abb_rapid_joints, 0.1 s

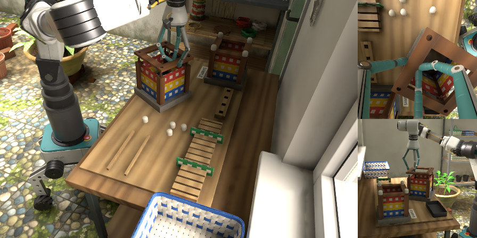R joints -36 119 59 102 -69 94 95, 503 -290 978, 0 0 -100, -52 86 0, 15, tips 0 -28 198, 5 6 195, -4 6 195. Torso joints 215. Base. Camera 330 -1150 1481, 17 73 -67, 98 -19 5
MoveAbsJ [-35.9,119.1,58.9,102.2,-69.1,94.1,95.3], vmax, fine, tool0;
g_MoveTo 15.5;
Set_thumb [0.0,-28.1,198.2];
Set_index [4.7,5.6,194.9];
Set_middle [-4.2,5.7,194.8];
Set_torso [215.0];
Set_base [0.0,0.0,0.0];

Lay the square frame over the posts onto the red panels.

MoveAbsJ [-36.1,118.7,58.7,102.5,-69.2,93.6,95.2], vmax, fine, tool0;
g_MoveTo 40.6;
Set_thumb [0.0,22.2,177.2];
Set_index [-11.5,-26.4,179.8];
Set_middle [10.8,-26.4,180.7];
